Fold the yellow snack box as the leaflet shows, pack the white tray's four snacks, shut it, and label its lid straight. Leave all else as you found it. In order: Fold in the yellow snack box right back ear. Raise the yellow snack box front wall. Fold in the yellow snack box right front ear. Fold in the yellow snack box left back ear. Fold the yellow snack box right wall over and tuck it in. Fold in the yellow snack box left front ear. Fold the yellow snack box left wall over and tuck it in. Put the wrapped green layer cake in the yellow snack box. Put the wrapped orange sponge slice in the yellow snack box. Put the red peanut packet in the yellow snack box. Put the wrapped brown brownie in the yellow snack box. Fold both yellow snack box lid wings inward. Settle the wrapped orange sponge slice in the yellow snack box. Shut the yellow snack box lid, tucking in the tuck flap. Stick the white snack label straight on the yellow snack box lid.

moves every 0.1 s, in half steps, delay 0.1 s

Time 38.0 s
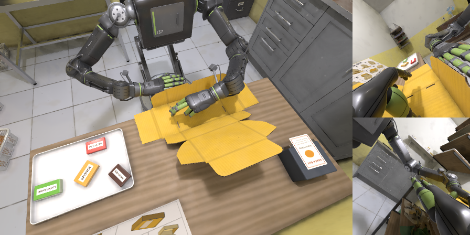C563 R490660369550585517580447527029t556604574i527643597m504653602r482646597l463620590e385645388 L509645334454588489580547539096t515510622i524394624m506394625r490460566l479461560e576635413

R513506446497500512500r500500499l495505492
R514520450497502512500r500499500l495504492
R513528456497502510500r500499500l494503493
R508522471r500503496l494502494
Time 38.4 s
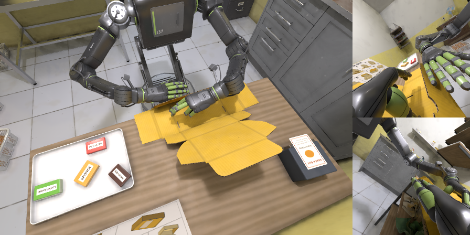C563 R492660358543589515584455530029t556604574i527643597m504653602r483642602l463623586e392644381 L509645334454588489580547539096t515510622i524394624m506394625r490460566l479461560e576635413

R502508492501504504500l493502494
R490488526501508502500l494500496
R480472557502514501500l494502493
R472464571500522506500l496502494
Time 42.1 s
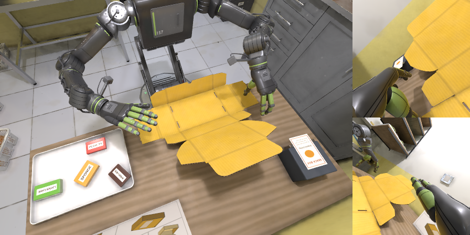C563 R473627308565571471565429472029t556604574i527643597m504653602r483642601l460623585e382633384 L580635338509597478465524591096t515512623i524394624m506394625r490460566l479461560e603620435

hold
hold
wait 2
Rt501499500
Rt514488507i500494507m500496504r500499500
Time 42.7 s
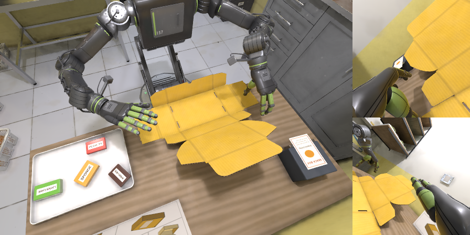C563 R473626308565571471565429472029t556604574i527643597m504653602r483642601l460623585e382633384 L580635338509597478465524591096t515512623i524394624m506394625r490460566l479461560e603620435

Rt523461524i499485515m501484513r501469518l501487511
Rt509432541i498470523m502470520r504421511l508452519
Rt471413543i498470520m502465518r507405472l516423496
Rt441419527m501470511r506435445l516433467
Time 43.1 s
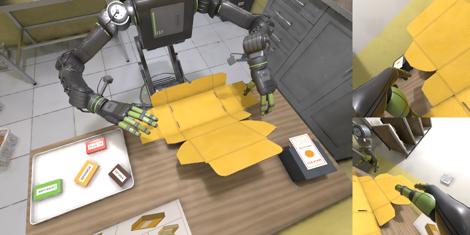C563 R473626308565571471565429472056t575556606i525622616m506631619r485584621l463591603e382633384 L580635338509597478465524591096t515512623i524394624m506394625r490460566l479461560e603620435

Rt448449509i499489505m500482504r503477454l518468460
Rt471474498l508495477
Rt489491498r500500498l501500492
Rr500500499l500500496
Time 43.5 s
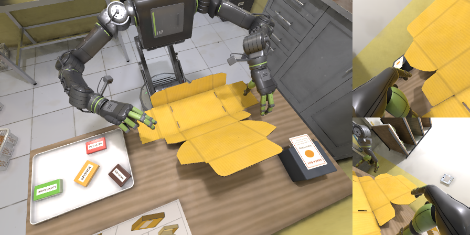C563 R473626308565571471565429472096t518490624i524606624m506607625r490540567l478539564e382633384 L580635338509597478465524591096t515512623i524394624m506394625r490460566l479461560e603620435

hold
Rl500500498
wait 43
R502496501t500502501i500499501m500498500 L499504502
R507492490499498496500t500518502i500488501m500488500 L499536502
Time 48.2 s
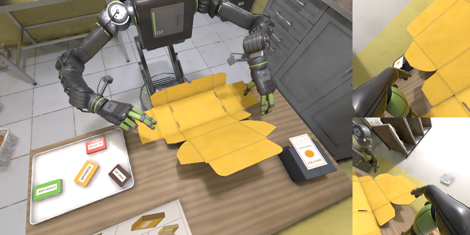C563 R473626308565571471565429472096t515488623i524606624m506607625r490540566l478539560e382633384 L580635338509597478465524591096t515512623i524394624m506394625r490460566l479461560e603620435

R513488477496494491500t500517502i500487501m500488500 L498566501
R516486471495492488500t500513500i500488500m500489500 L487558496e496524501
R516486471496492491500t500508499i500489500m500488500 L474532490e491510489
R514484471496492491500t500511500i500489500m500488500 L466514488
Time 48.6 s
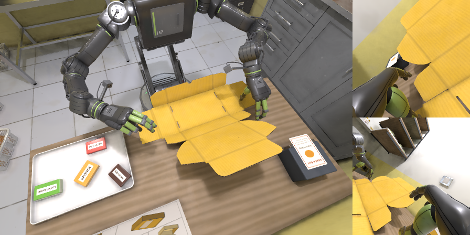C563 R475625304570566473561425475074t515505625i524592626m506595625r490540566l478539560e388636380 L578646337509597478465524591096t515512623i524394624m506394625r490460566l479461560e603624435

R514486471495492488500t500512500i500488500m500488500 L467510491
R515486469495492488500t500505500i500490500m500489500 L479514494
R514486473496492491500t500503500i500495500m500495500 L492518500
R511490484497496495500t500502500i500497500m500495500 L499516502
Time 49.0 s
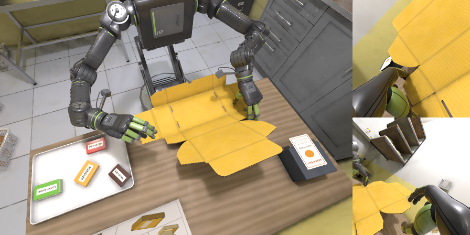C563 R479621296577559476556419482047t515516625i524577626m506578626r490540566l478539560e401638373 L572649335509597478465524591096t513513622i524394624m506394625r490460566l479461560e600626431

Rt500499500m500499500 Lt503499501
Rt500506499i500496499m500495499r500500499l501500499
Rt500500499i500499500m500499500r500501500l501500500 Lt504499501
Rt500507499i500497499m500496499r500500499l501500499 Lm498507500
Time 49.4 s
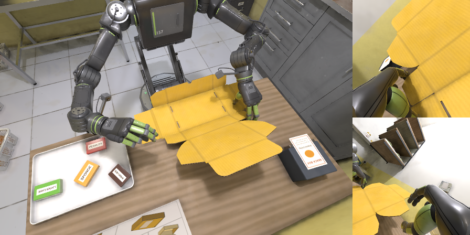C563 R479621295578557476555418483043t515517624i524574625m506575625r490540566l478539560e402638372 L572649335508597479465523591096t513512623i524394624m506394625r490460566l479461560e599626431

Rt500499500i500502500m500501500r500500501l500499500 L501514504m498517501
Lm498517501
Lm498510503
Lm498509503
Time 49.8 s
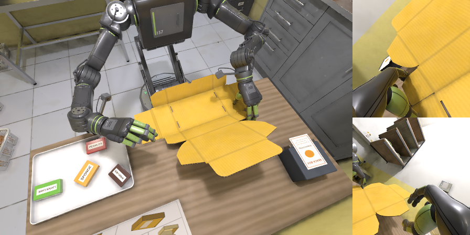C563 R479621295578558476555418483040t515519624i524575625m506574625r490540566l479539560e402638372 L572649335508597479465522591095t513512623i524394624m504410626r490460566l479461560e599626431

Rl500501500 Lm499509502
Lm500512501
Lm501512500
Lm501512499
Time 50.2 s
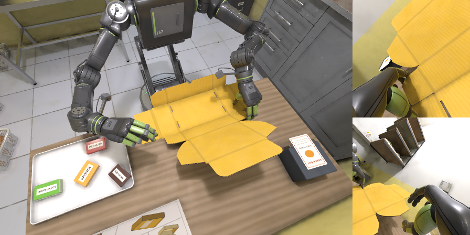C563 R479621295578558476555418483041t515518624i524575625m506575625r490540567l478539560e402638372 L572649335508597479465522591091t513512623i524394624m502420629r490460566l479461560e599626431

Lm501513498
Lm501513497
Lm501513497
Lm500512498
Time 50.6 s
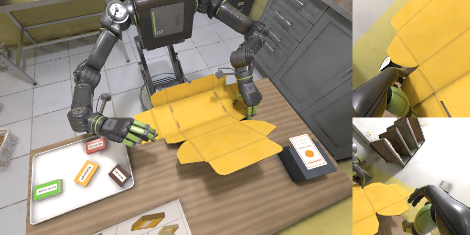C563 R479621295578558476555418483041t515518624i524575625m506575625r490540567l478539560e402638372 L572649335508597479465522591085t513513623i524394624m503433628r490460566l479461560e599626431

Lm500510499
L501514504497500497500
R505498495 L500510506487500494500
R509502490 L497506510476500491500
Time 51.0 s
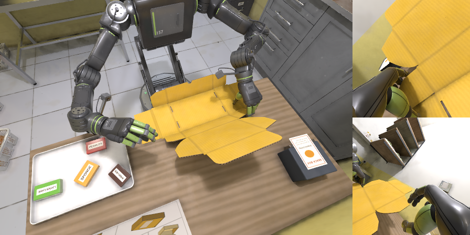C563 R479621294578558476555418483041t515518624i524575625m506575625r490540567l478539560e403638372 L572649335509597478465524591079t513513623i524394624m504445626r490460566l479461560e600626432

R512504489 L496504513470500487500
R510504486 L496508513468500487500
R510504486 L496510513466500486500
R510504486 L496514513468500487500
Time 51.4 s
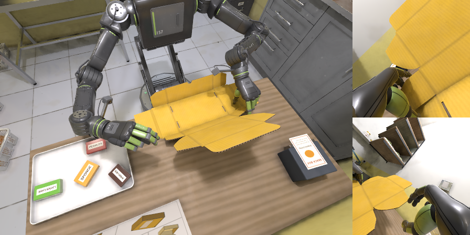C563 R481622292578557476555418483041t515518624i524575625m506575625r490540567l478539560e406638370 L571646336514591462467541585078t513513623i524394624m504446626r490460566l479461560e602629436

R513504485 L499520512468500487500m501500498
R511504484 L499524510468498487500
L500528506478498490500e501526519
R505502495 Le499518510
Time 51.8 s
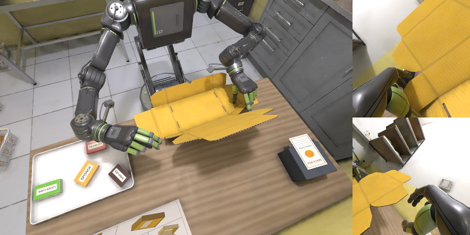C563 R483623289578557476555418483041t515518624i524575625m506575625r490540567l478539560e410637368 L570643339521580444471560575077t513511623i524394624m504445625r490460566l479461560e603634441

R503502497 Lm500502500
hold
hold
hold
R504502495
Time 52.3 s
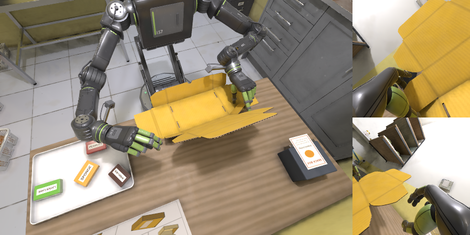C563 R483623289578557476555418483041t515518624i524575625m506575625r490540567l478539560e410637368 L570643339522578442472562573076t512510623i524394624m504445625r490460566l479461560e604634442

R502504492
R504504493
hold
hold
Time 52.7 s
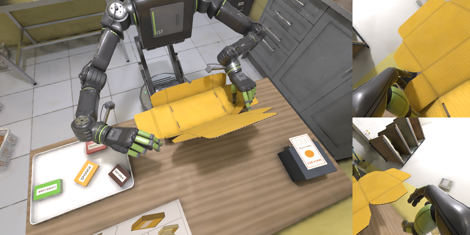C563 R483624288578557476555418483041t515518624i524575625m506575625r490540567l478539560e411637368 L570643339522578442472562573076t512510623i524394624m504445625r490460566l479461560e604634442

R503500497
Li497504501m499500501
Li498503501
Li498517504m499501501
Li502517504m500503500
Li503518503m500504498
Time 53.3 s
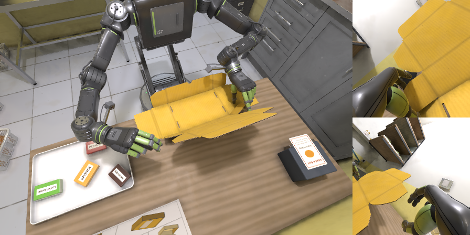C563 R483623288578557476555418483041t515518624i524575625m506575625r490540567l478539560e411636368 L570643339522578442472562573071t512510623i522404627m503444627r490460566l479461560e604634442

Li502518501m501505497
Li501518500m502504496
Li500518499m502502497
Li500518498m501498499
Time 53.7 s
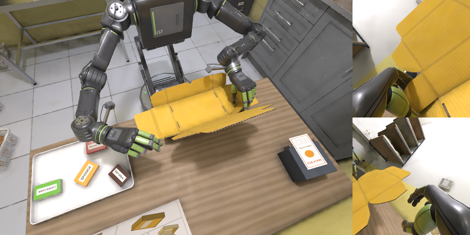C563 R483623288578557476555418483041t515518624i524575625m506575625r490540567l478539560e411636368 L570643339522578442472562573061t512511623i524421629m504449624r490460566l479461560e604634442

Li500517497m500497501
Li499517496m499497502
Li497516495m499498502
hold
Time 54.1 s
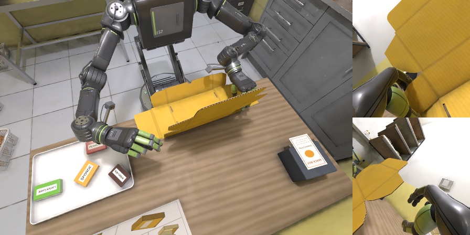C563 R483623288578557476555418483041t515518624i524575625m506575625r490540567l478539560e411636368 L570643339522578441472562573052t512511623i525442626m505446624r490460566l479461560e604634442

hold
Li497514493
Li497515492
R528500512e493502504 Li498515492
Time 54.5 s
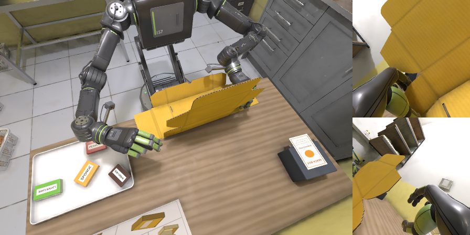C563 R483623288578557476555418483041t515518624i524575625m506575625r490540567l478539560e411636368 L570643339522578442472562573047t512510623i521451623m504445625r490460566l479461560e604634442

R559496533 Li499513491
R561494548 Li499509493
R540492551
R514488547
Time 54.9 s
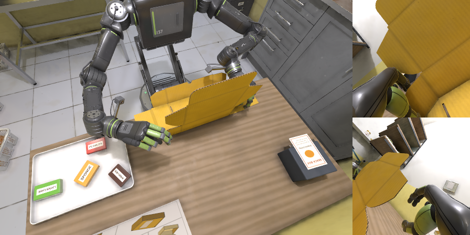C563 R492622294578558476555418483041t515518624i524575625m506575625r490540567l478539560e409638369 L570643339522578442472562573039t512510623i519467613m504445625r490460566l479461560e604634442

R496492543
R489494540
R487494540
R492496527
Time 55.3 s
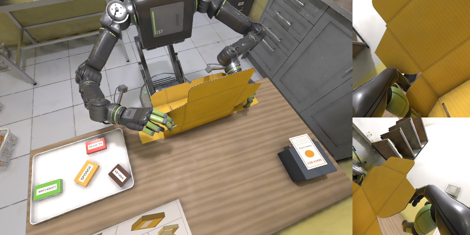C563 R492620305578557476555418483041t515518624i524575625m506575625r490540567l478539560e401640374 L570643339522578442472562573038t512510623i519469612m504445625r490460566l479461560e604634442

R499500510
hold
hold
Ri500500501
hold
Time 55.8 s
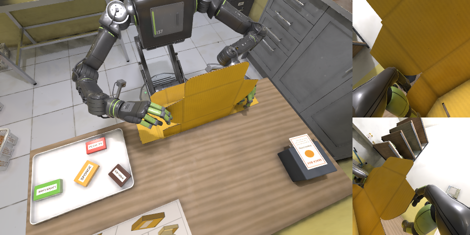C563 R491619309578557476555418483042t515518624i524575625m506575625r490540567l478539560e398641376 L570643339522578442472562573038t512510624i519469611m504445625r490460566l479461560e604634442

Li501493502
hold
hold
hold
Ri500499499
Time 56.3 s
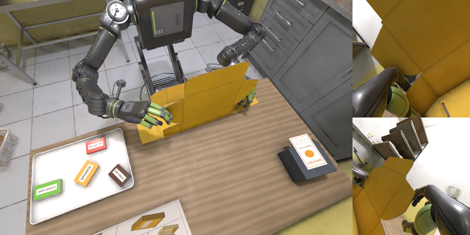C563 R491619309578557476555418483042t515518624i524576626m506575625r490540567l478539560e398641376 L570643339522578442472562573041t512510624i520463613m504445625r490460566l479461560e604634442

Ri500498499
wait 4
Li500502497
Li500503496
Ri501500500
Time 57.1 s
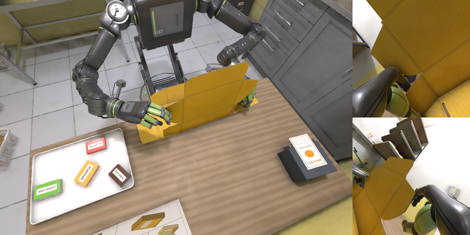C563 R491619309578557476555418483041t515518624i523574625m506575625r490540567l478539560e398641376 L570643339522578442472562573041t512510624i520463612m504445625r490460566l479461560e604634442

hold
Ri501501501
hold
hold
Ri500499500
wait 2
Ri499499499 Li499503496
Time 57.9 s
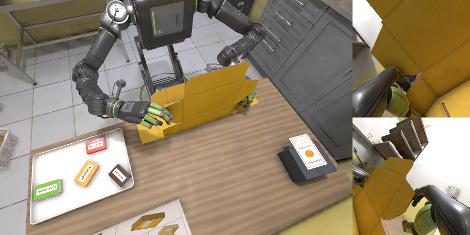C563 R491619309578557476555418483042t515518624i524576626m506575625r490540567l478539560e398641376 L570643339522578442472562573040t512510624i520464611m504445625r490460566l479461560e604634442

Li499503495
hold
Ri500499500
hold
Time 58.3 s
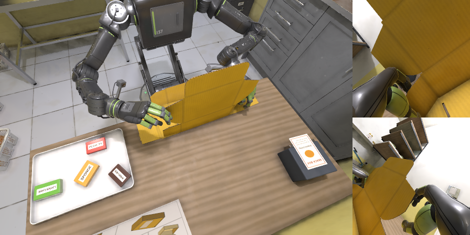C563 R491619309578557476555418483041t515518624i523575625m506575625r490540567l478539560e398641376 L570643339522578442472562573039t512510624i519466607m504445625r490460566l479461560e604634442

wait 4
R490504462i500500501
R476510431e528490481
R462518442504504507500
R452530470508510517500 Li499502498
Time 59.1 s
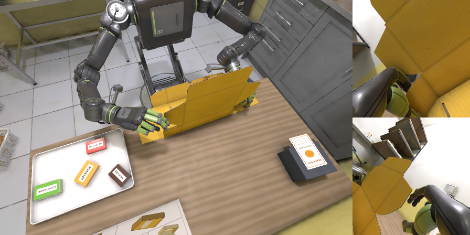C563 R488620302578557476555418483041t515518624i524575626m506575625r490540567l478539560e401640373 L570643339522578442472562573040t512510623i519465607m504445625r490460566l479461560e604634442

R466544495513516529500i500500499 Li499502497
R487558509516520538500
R499562512518522540500 Li499502497
R499564512520522539500i500501500
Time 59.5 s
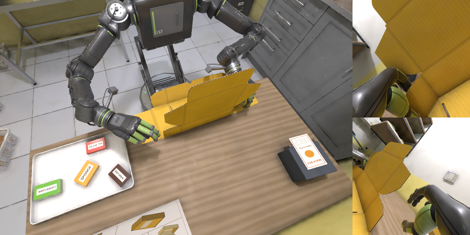C563 R480630299563574475567432470041t515518624i524574625m506575625r490540567l478539560e394634375 L569643339522578442472562573040t512510623i519466606m504445625r490460566l479461560e604634442

R499564512520522539500
R499560510516522538500
R501536504510514524500
R502512501
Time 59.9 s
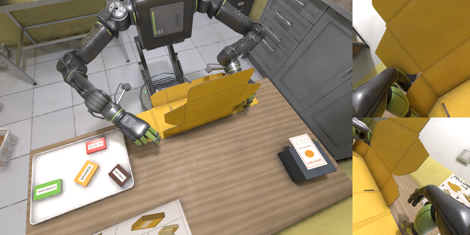C563 R478645303535591478576459450041t515518624i524575625m506575625r490540567l478539560e390627375 L570643339522578442472562573040t512510623i518466606m504445625r490460566l479461560e604634442

hold
hold
R529500508
R552502523
